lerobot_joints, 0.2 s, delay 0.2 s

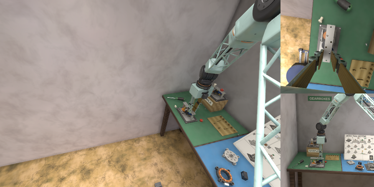R joints -16 44 100 0 36 -29, 796 214 930, 0 0 -100, 70 -71 0, 30. Torso joints 158. Camera 53 255 1598, 66 41 -63, 53 -85 0
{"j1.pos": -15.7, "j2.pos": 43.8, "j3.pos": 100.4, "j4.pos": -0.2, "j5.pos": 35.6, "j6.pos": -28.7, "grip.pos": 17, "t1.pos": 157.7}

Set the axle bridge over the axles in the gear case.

{"j1.pos": -15.7, "j2.pos": 44.1, "j3.pos": 100.4, "j4.pos": -0.3, "j5.pos": 35.4, "j6.pos": -28.3, "grip.pos": 10, "t1.pos": 157.7}
